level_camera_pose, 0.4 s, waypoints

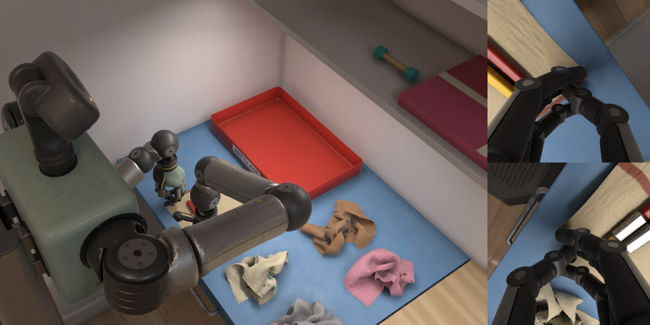R -93 1316 910, -1 100 0, 21 0 98, 0, tips 0 -2 143, 23 -5 143, 0 14 149, -23 -5 142. L -214 1317 1096, -1 100 0, -98 -1 20, 0, tips 0 1 144, 23 9 141, 0 -10 149, -23 9 142. Base. Camera 1349, 0 73 69, 100 -1 0
R477829478499600500521500598000t500500500i500500500m500500500r500500500 L446829524499600500402499520000t500500500i500500500m500500500r500500500 B500500500

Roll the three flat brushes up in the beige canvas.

R477827478499600500519501598001t500516490i500497499m500481492 L446827524500600500402500520000t500494495i500493502m500513494r500494502
